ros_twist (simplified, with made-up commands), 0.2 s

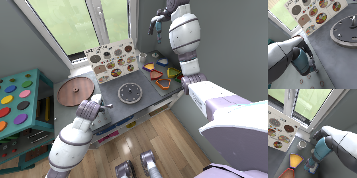R 809 -437 323, -1 -1 -100, 100 0 -1, 119, tips 21 -14 152, 30 130 154, 6 130 155. L 532 97 46, 0 1 -100, -100 0 0, 3, tips 24 -40 133, 27 -73 135, 9 -54 86. Base. Head -22 56. Camera 202 -26 673, 51 -20 -83, -37 -93 0

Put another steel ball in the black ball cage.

right_twist: {linear: {x: 0.000, y: 0.000, z: 0.000}, angular: {x: 0.00, y: 0.00, z: 0.00}}
right_gripper: {position: 0.119}
right_thumb: {thumb_x: 0.000, thumb_y: 0.000, thumb_z: 0.000}
right_index: {index_x: 0.000, index_y: 0.000, index_z: 0.000}
right_middle: {middle_x: 0.000, middle_y: 0.000, middle_z: 0.000}
left_twist: {linear: {x: -0.003, y: -0.231, z: 0.034}, angular: {x: 0.00, y: 0.00, z: 0.00}}
left_gripper: {position: 0.000}
left_thumb: {thumb_x: 0.000, thumb_y: 0.000, thumb_z: 0.000}
left_index: {index_x: 0.000, index_y: 0.000, index_z: 0.000}
left_middle: {middle_x: 0.000, middle_y: 0.000, middle_z: 0.000}
cmd_vel: {linear: {x: 0.000, y: 0.000}, angular: {z: 0.00}}
head: {pan: 0.00, tilt: 0.00}
